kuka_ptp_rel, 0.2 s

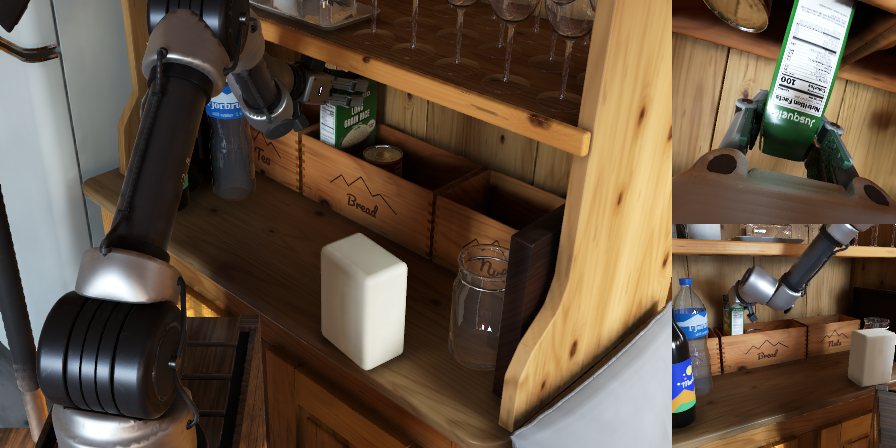R joints -79 45 92 -126 37 147, 508 741 233, 64 69 -35, -72 69 6, 47. Camera 509 -822 868, -1 86 -51, 100 1 0

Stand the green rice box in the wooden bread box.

PTP_REL {A1 0.38, A2 1.23, A3 -0.98, A4 0.67, A5 -2.03, A6 -0.77}
GRIP(33.9)
